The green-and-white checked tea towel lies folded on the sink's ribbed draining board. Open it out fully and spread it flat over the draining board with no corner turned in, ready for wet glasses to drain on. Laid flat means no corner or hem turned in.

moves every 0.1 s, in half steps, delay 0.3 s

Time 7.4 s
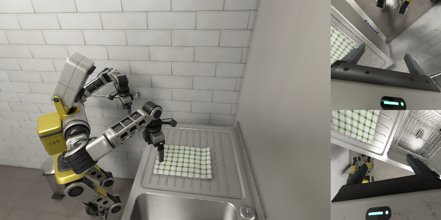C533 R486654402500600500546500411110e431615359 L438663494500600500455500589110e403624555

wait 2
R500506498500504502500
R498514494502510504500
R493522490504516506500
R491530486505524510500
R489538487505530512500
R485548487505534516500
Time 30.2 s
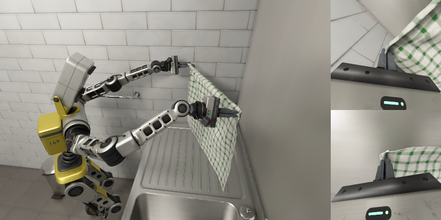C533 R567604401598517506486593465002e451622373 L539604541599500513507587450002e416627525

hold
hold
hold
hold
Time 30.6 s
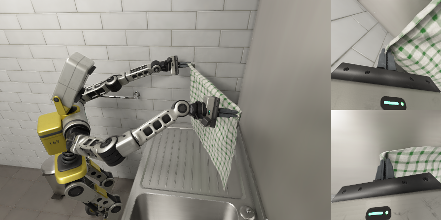C533 R567604401598517506486593465002e451622373 L539604541599500513507587450002e416627525

hold
hold
hold
hold
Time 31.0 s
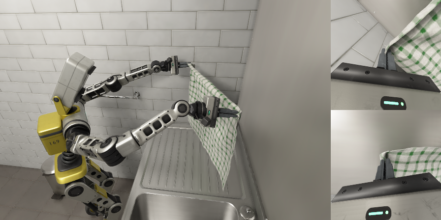C533 R567604401598517506486593465002e451622373 L539604541599500513507587450002e416627525

hold
hold
hold
hold
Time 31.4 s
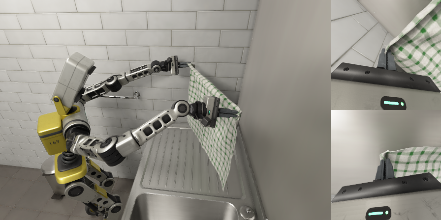C533 R567604401598517506486593465002e451622373 L539604541599500513507587450002e416627525

hold
hold
hold
hold
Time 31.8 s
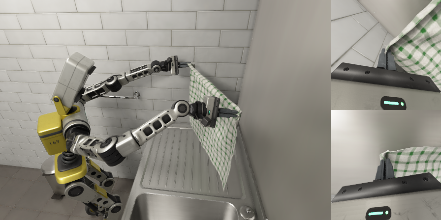C533 R567604401598517506486593465002e451622373 L539604541599500513507587450002e416627525

hold
hold
hold
hold
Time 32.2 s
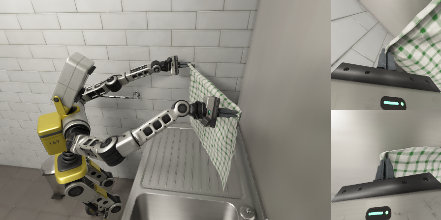C533 R567604401598517506486593465002e451622373 L539604541599500513507587450002e416627525

hold
hold
hold
hold
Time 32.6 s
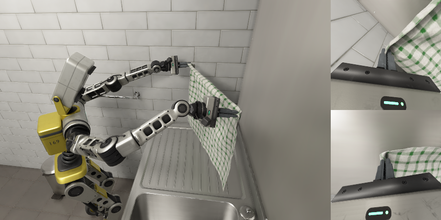C533 R567604401598517506486593465002e451622373 L539604541599500513507587450002e416627525

R496510498500500502500 L496496494e486482535
R490518499500498504500 L490510497500498502500e473466561
R486520499498498504500 L486528503500496504500e471466556
R488520499498498504500 L486532503498496504500
R478532495498496508500 L478536499500494508500e472472539
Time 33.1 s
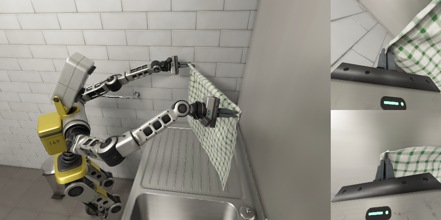C533 R567604401598518506485593465002e451623372 L539603541599500513507587451002e415625527

R460546494499494512500 L460550494503492512500e463472556
R446556493499492516500 L446556493503490512500
R433562491497490518500 L433562491505488516500
R425568490497488520500 L427570490509486520500
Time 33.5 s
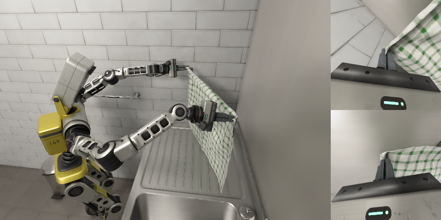C533 R563610400597522508482592464002e449625368 L535610541598504517505587451002e410619538

R427576490497488522500 L433578489511482521500
R438586493495486524500 L443586491509480524500
R448594495493486526500 L450592493509478526500e499490488
R448594493493486526500 L452588492511478523500e505490482
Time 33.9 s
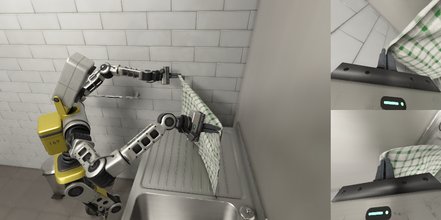C533 R549623398593534514474588461002e442635358 L521624539596514526499589455002e401613549

R442590493493488526500 L451576490511482521500e507494482
R436586493491488526500 L452566492507484522500
R431580492489488527500 L451552490505488520500
R427578490489488527500 L453540490505492520500
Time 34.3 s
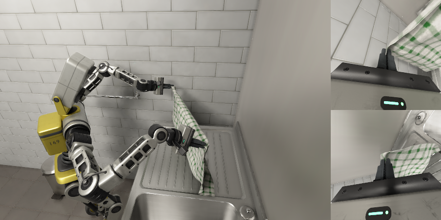C533 R537642397583551521463581454002e436647352 L510642537587527541490592461002e400611548

R425578490489488527500e472548491 L453536490505492518500
R425576490489488527500e472548493 L453536490505492518500
R427576490489488527500e472542495 L453536488505492518500
R425576490487490527500 L453536490503492518500
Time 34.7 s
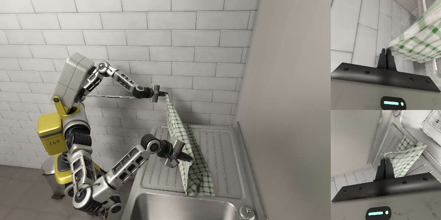C533 R524658395572565524454571446002e429657348 L500653536579535550482592464002e400610546

R425574492487490527500 L453534490503494518500
R425576490487488527500 L451534490505494518500
R425576490489488527500e464532498 L453536488505492518500
R425574490489490527500e466530500 L453536488505492518500
